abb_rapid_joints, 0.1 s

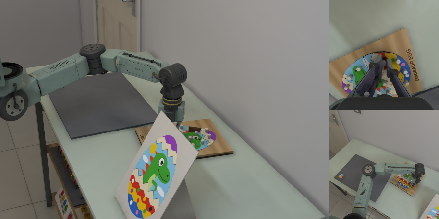R joints -26 97 84 94 -97 -96 53, 728 -190 872, 0 0 -100, -85 52 0, 9. Torso joints 610. Base. Camera 126 -1505 1766, 35 81 -47, 92 -39 2
MoveAbsJ [-26.5,96.9,83.5,93.6,-97.5,-96.0,53.4], vmax, fine, tool0;
g_MoveTo 9.2;
Set_torso [610.2];
Set_base [0.0,0.0,0.0];

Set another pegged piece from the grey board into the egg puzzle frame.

MoveAbsJ [-26.6,95.9,84.2,94.0,-96.5,-95.4,53.3], vmax, fine, tool0;
g_MoveTo 0.5;
